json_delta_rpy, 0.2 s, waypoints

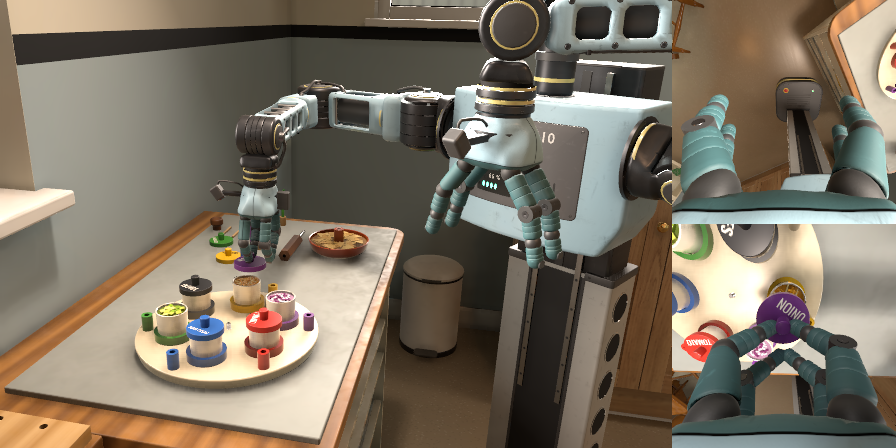R 367 -363 143, 1 -1 -100, -79 -61 0, 9, tips 18 -13 130, 19 12 131, -19 5 130, -19 -5 130. L 411 139 335, 0 0 -100, 0 -100 0, 112, tips 19 66 131, 19 -66 131, -19 -66 131, -19 66 131. Base. Camera 964 482 561, -64 -69 -33, -74 67 2

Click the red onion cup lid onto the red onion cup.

{"right": {"position": {"x": -6.5, "y": 62.4, "z": -0.1}, "rotation": {"roll": 0.7, "pitch": 0.5, "yaw": 7.5}, "grip": 0.00, "thumb": {"thumb_x": 0.1, "thumb_y": 19.6, "thumb_z": -9.4}, "index": {"index_x": 0.0, "index_y": -30.2, "index_z": -17.7}, "middle": {"middle_x": 0.0, "middle_y": -25.9, "middle_z": -18.1}, "ring": {"ring_x": 0.0, "ring_y": 25.9, "ring_z": -18.1}}, "left": {"position": {"x": 0.1, "y": 0.1, "z": -0.1}, "rotation": {"roll": -0.1, "pitch": -0.1, "yaw": 0.0}}, "base": {"forward": 0.0, "left": 0.1, "turn_left": 0.0}}
